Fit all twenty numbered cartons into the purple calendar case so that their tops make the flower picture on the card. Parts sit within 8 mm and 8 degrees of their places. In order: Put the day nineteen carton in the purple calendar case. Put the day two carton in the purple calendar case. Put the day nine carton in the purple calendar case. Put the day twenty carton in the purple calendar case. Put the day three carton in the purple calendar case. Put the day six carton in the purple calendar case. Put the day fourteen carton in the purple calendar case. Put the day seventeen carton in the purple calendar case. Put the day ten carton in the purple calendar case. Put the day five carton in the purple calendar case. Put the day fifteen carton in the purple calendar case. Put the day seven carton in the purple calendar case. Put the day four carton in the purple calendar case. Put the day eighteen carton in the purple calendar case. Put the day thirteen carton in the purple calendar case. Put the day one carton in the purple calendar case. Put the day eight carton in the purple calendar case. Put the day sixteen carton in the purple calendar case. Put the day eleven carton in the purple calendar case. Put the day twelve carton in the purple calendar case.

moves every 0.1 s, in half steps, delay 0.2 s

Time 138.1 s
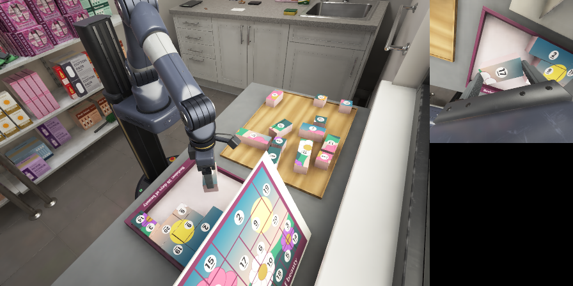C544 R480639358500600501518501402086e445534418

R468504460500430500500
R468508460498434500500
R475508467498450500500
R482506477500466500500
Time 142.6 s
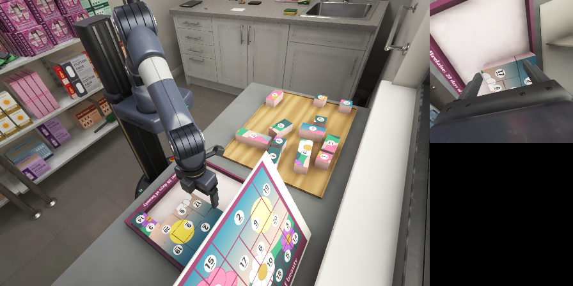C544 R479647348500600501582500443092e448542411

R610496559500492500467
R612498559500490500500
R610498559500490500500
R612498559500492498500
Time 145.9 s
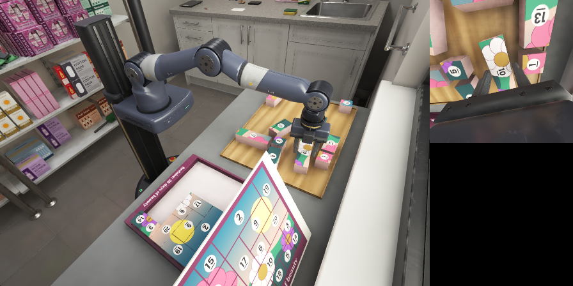C544 R563654389500600501592501461049e491577429

hold
hold
hold
hold
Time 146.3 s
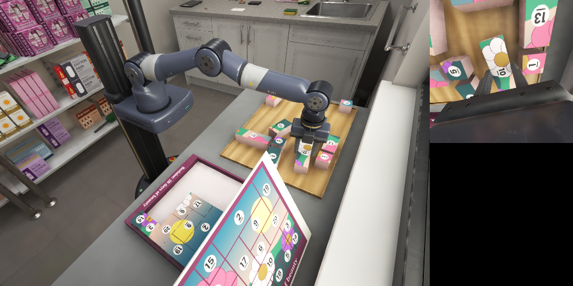C544 R563654389499600501592501461043e491578429

hold
R496478499500500500490
R496456499
R496438499
R489436496
R462450485500502500500
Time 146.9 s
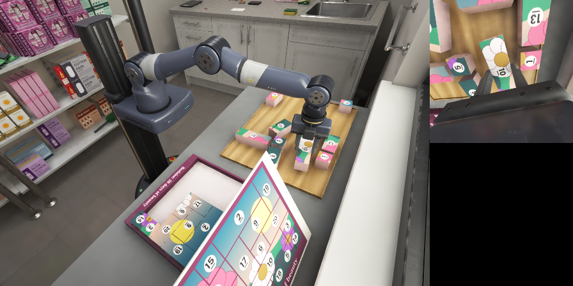C544 R562645389499600501592501461042e490574429

R431466474500504500500
R405478464500504500500
R391486459500506500500
R386490456500506500500
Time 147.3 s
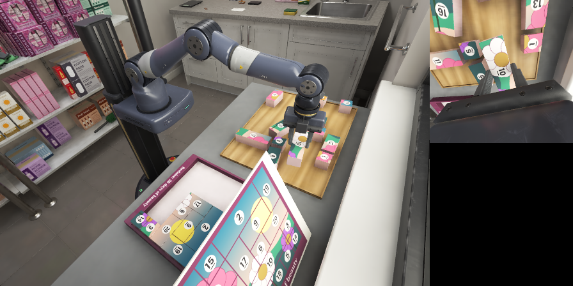C544 R547638382500600500591500458042e481558428

R384494456500506502500
R384494454500508502500
R386496456500508500500
R386498456500506500500
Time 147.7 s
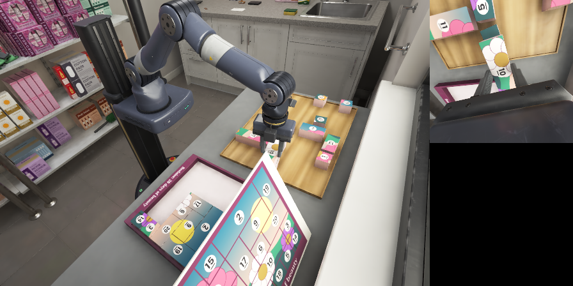C544 R525638374500600500589501454042e467544425

R386498456500506500500
R386498454500508502500
R384498456500508502500
R388500457500508500500
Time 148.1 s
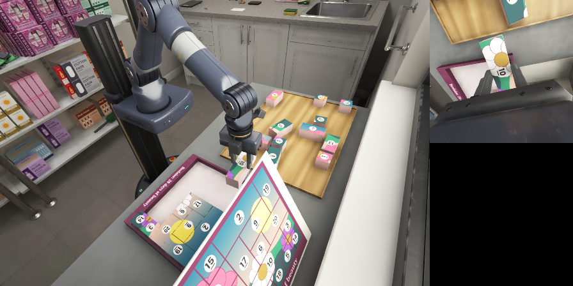C544 R500638364500600501586500449042e454537421

R386502456500508500500
R384502456500506500500
R385502458500506502500
R390504457500506502500
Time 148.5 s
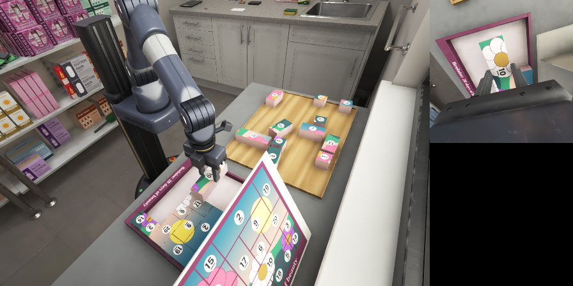C544 R475638355501600501583500445042e442533417

R395508460500506502500
R418508468500504500500
R446508481
R475504492
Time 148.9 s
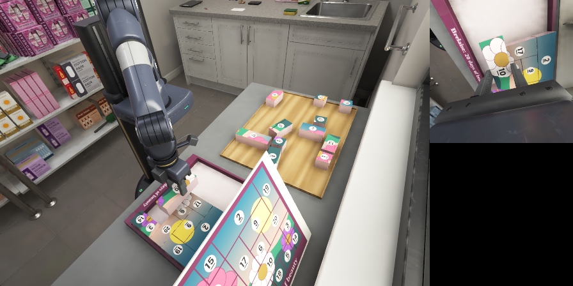C544 R454640347500600501581501441042e433534413

hold
hold
R500498502
hold
hold
